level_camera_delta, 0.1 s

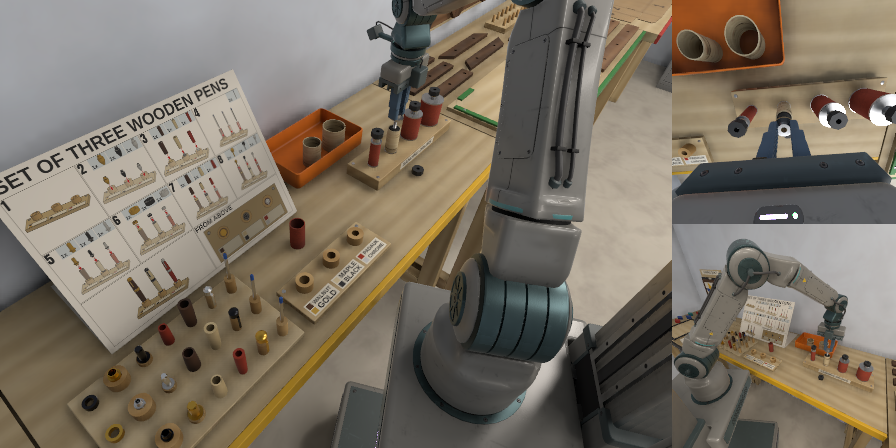R 159 500 809, 0 100 1, 63 -1 77, 17. Base. Camera 1495, 4 73 68, 100 -5 0

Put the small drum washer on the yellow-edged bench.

R510499469500500500483 B500500500
